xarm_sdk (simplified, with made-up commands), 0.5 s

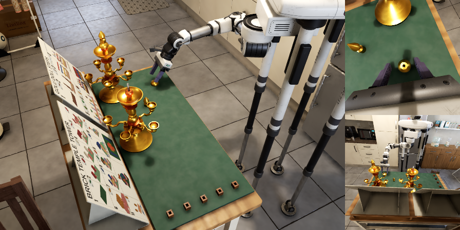R 691 -155 65, 51 20 -84, 37 -93 0, 62. Base. Camera 577 1128 1058, 1 -71 -71, -100 -1 -1
arm.set_servo_cartesian([691.1, -154.8, 65.3, -179.8, -33.2, 21.3])
arm.set_gripper_position(480)
base.move(0.0, 0.0, 0.0)

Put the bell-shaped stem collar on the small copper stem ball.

arm.set_servo_cartesian([691.9, -154.2, 33.6, -179.8, -33.2, 21.3])
base.move(-0.1, 0.2, 0.0)
